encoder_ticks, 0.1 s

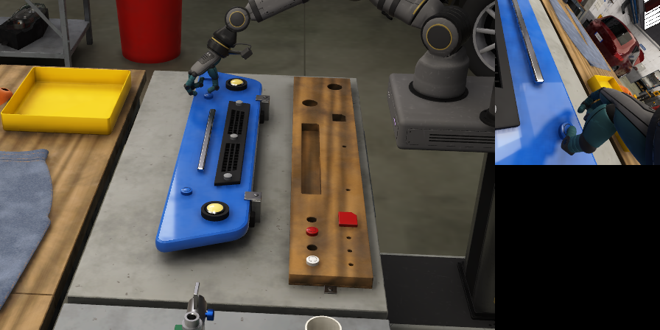R joints 29 65 42 63 -20 32 -33, 666 -1 41, 0 0 -100, 87 49 1, 18, tips 14 18 90, 14 60 91, 5 37 59. Torso joints 526. Base. Camera 453 1943 969, 4 -86 -50, -100 -6 2
2380,2783,2522,2761,1824,2415,1670,18,14,18,90,14,60,91,5,37,59,526,0,0,2048

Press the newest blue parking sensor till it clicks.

2370,2808,2516,2747,1821,2403,1665,18,14,18,90,14,60,91,5,37,62,526,0,0,2048
